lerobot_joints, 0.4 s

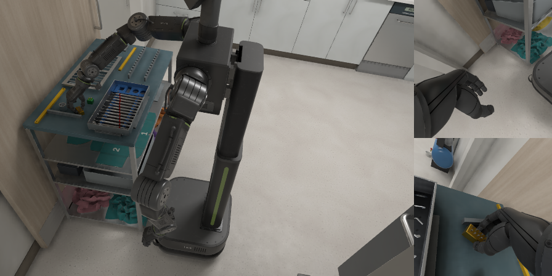R joints 82 18 -121 63 106 -20 -10, 615 -44 871, 0 0 -100, 65 76 0, 19, tips 12 21 104, 20 52 106, 5 52 105, -8 33 55, -17 33 50. L joints 20 56 -119 76 -48 -35 150, 141 381 596, -26 0 -97, -97 0 26, 30, tips 13 -18 105, 18 -61 105, 3 -60 105, -10 -61 102, -23 -62 92. Torso joints 803. Base. Camera -16 910 1807, 1 -70 -72, -98 -13 11
{"right_j1.pos": 81.6, "right_j2.pos": 17.6, "right_j3.pos": -120.8, "right_j4.pos": 62.8, "right_j5.pos": 105.7, "right_j6.pos": -20.0, "right_j7.pos": -10.1, "right_grip.pos": 23, "right_thumb_x.pos": 12.3, "right_thumb_y.pos": 21.1, "right_thumb_z.pos": 104.5, "right_index_x.pos": 20.4, "right_index_y.pos": 52.4, "right_index_z.pos": 105.7, "right_middle_x.pos": 5.4, "right_middle_y.pos": 52.4, "right_middle_z.pos": 105.3, "right_ring_x.pos": -7.9, "right_ring_y.pos": 33.5, "right_ring_z.pos": 55.3, "right_little_x.pos": -17.5, "right_little_y.pos": 32.8, "right_little_z.pos": 49.9, "left_j1.pos": 20.4, "left_j2.pos": 55.7, "left_j3.pos": -118.5, "left_j4.pos": 76.4, "left_j5.pos": -48.0, "left_j6.pos": -34.7, "left_j7.pos": 149.7, "left_grip.pos": 37, "left_thumb_x.pos": 12.6, "left_thumb_y.pos": -17.9, "left_thumb_z.pos": 104.6, "left_index_x.pos": 17.7, "left_index_y.pos": -60.8, "left_index_z.pos": 105.1, "left_middle_x.pos": 3.4, "left_middle_y.pos": -60.3, "left_middle_z.pos": 105.3, "left_ring_x.pos": -10.4, "left_ring_y.pos": -61.3, "left_ring_z.pos": 102.3, "left_little_x.pos": -23.2, "left_little_y.pos": -62.4, "left_little_z.pos": 91.9, "t1.pos": 803.3, "forward.pos": 0.0, "left.pos": 0.0, "turn_left.pos": 0.0}

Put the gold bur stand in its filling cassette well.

{"right_j1.pos": 83.0, "right_j2.pos": 18.0, "right_j3.pos": -121.5, "right_j4.pos": 64.3, "right_j5.pos": 105.2, "right_j6.pos": -20.1, "right_j7.pos": -8.6, "right_grip.pos": 0, "right_thumb_x.pos": 14.4, "right_thumb_y.pos": 41.7, "right_thumb_z.pos": 98.4, "right_index_x.pos": 18.3, "right_index_y.pos": 42.0, "right_index_z.pos": 102.4, "right_middle_x.pos": 5.4, "right_middle_y.pos": 46.3, "right_middle_z.pos": 102.2, "right_ring_x.pos": -7.9, "right_ring_y.pos": 33.4, "right_ring_z.pos": 52.0, "right_little_x.pos": -17.5, "right_little_y.pos": 32.8, "right_little_z.pos": 47.9, "left_j1.pos": 20.4, "left_j2.pos": 55.7, "left_j3.pos": -118.5, "left_j4.pos": 76.4, "left_j5.pos": -48.0, "left_j6.pos": -34.7, "left_j7.pos": 149.7, "left_grip.pos": 37, "left_thumb_x.pos": 12.6, "left_thumb_y.pos": -17.6, "left_thumb_z.pos": 104.1, "left_index_x.pos": 17.6, "left_index_y.pos": -60.1, "left_index_z.pos": 105.2, "left_middle_x.pos": 3.4, "left_middle_y.pos": -60.2, "left_middle_z.pos": 105.3, "left_ring_x.pos": -10.4, "left_ring_y.pos": -61.2, "left_ring_z.pos": 102.3, "left_little_x.pos": -23.2, "left_little_y.pos": -62.3, "left_little_z.pos": 91.9, "t1.pos": 803.3, "forward.pos": -0.1, "left.pos": 0.0, "turn_left.pos": 0.0}
